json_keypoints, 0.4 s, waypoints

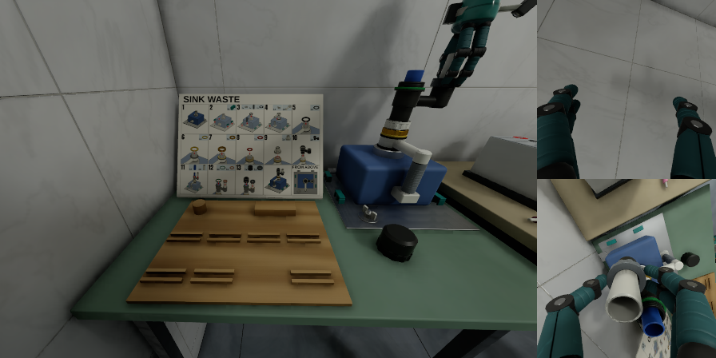R 422 -632 290, 0 -1 -100, -65 76 -1, 49, tips 0 -34 146, 12 32 147, -12 32 147. L 357 34 902, 91 40 -10, 0 -22 -97, 126, tips 0 75 145, 12 -74 147, -12 -74 147. Base. Head -27 29. Camera 186 -42 283, 78 -40 -48, -46 -89 0
{"right": {"points": [421.6, -631.5, 410.2, 444.1, -658.4, 290.4, 399.5, -606.2, 289.9], "thumb": [0.0, -34.0, 145.7], "index": [11.5, 31.8, 147.0], "middle": [-11.5, 31.5, 146.9]}, "left": {"points": [247.2, -13.8, 912.9, 356.5, 17.5, 830.3, 357.0, 50.3, 972.7], "thumb": [0.0, 75.1, 145.4], "index": [11.5, -74.1, 146.5], "middle": [-11.5, -74.1, 146.5]}, "base": [0.0, 0.0, 0.000], "head": [-0.474, 0.498]}

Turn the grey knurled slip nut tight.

{"right": {"points": [421.7, -630.9, 410.5, 438.5, -651.0, 290.7, 405.5, -612.4, 290.3], "thumb": [0.0, -20.3, 142.7], "index": [11.5, 22.8, 145.1], "middle": [-11.5, 22.5, 145.1]}, "left": {"points": [247.4, -13.6, 912.8, 356.7, 17.7, 830.2, 357.2, 50.5, 972.6]}, "base": [-0.2, -0.1, 0.000]}
